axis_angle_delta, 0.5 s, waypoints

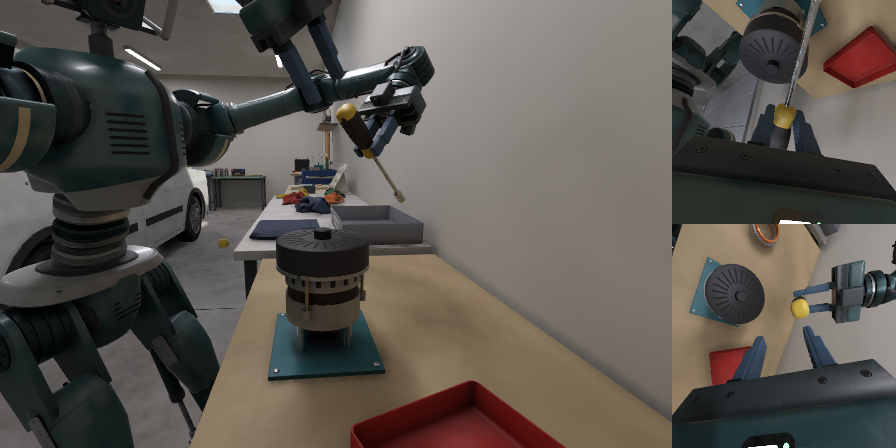R 455 -50 433, 31 55 -77, 36 69 63, 52. L 505 63 346, -33 -58 -75, 85 -53 3, 26. Base. Camera 588 -521 327, -23 95 -19, 97 24 0

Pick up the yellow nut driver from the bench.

right position: -0.1 1.9 0.3; rotation: 0.89 -0.15 -0.42 5.0
left position: -1.0 -2.1 0.6; rotation: -0.48 0.70 0.53 4.3; gripper: 0.2
base: 0.0 0.0 0.0
